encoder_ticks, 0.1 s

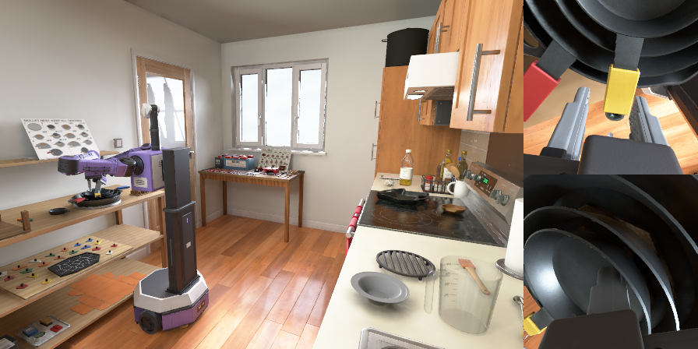R joints 101 8 65 74 -24 -63 42, 504 105 72, -18 50 -85, 29 -79 -53, 0. L joints 117 72 71 135 -45 -108 58, 363 232 135, 0 0 -100, -63 -78 0, 42. Torso joints 706. Base. Camera -1265 1536 574, 34 -92 -19, -94 -34 0
3202,2143,2788,2887,1771,1332,2528,0,3380,2863,2852,3584,1537,821,2703,42,706,0,0,2048

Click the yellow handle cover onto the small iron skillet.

3251,2159,2799,2909,1796,1297,2565,0,3379,2916,2860,3515,1554,768,2508,42,706,0,0,2048
